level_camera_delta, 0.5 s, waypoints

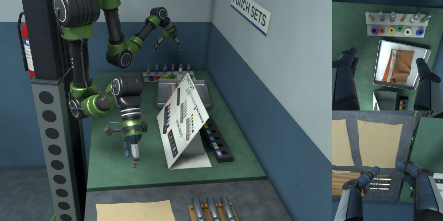R -78 700 842, 0 100 0, -29 0 96, 34, tips 0 -26 146, 12 25 147, -12 25 147. L 39 731 1888, -5 98 20, 99 3 11, 126, tips 0 75 145, 12 -74 147, -12 -74 147. Base. Camera 1798, 2 52 85, 100 -4 0

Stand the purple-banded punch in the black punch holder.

R500500500500500500501t500500500i500500500m500500500 L487506498479458490500t500500500i500500500m500500499 B500500500
